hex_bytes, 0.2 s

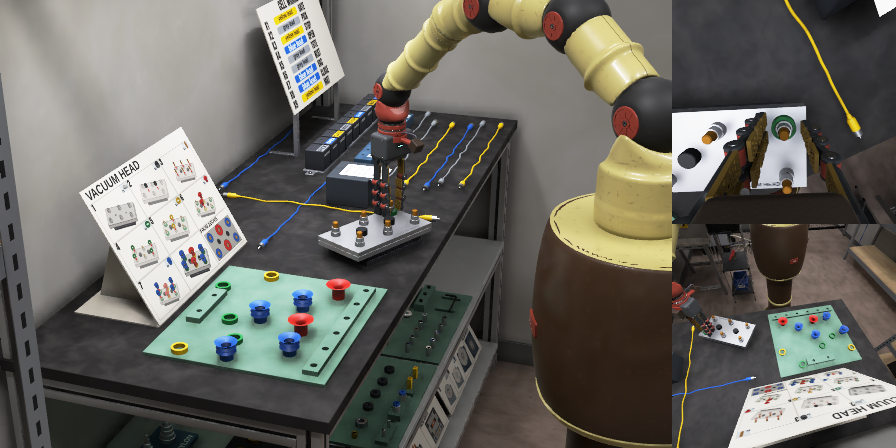R 121 936 2273, 0 100 0, 73 0 68, 43. Camera 1006, 0 40 92, 100 1 0

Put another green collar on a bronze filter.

7FC7F9785800800800ACC
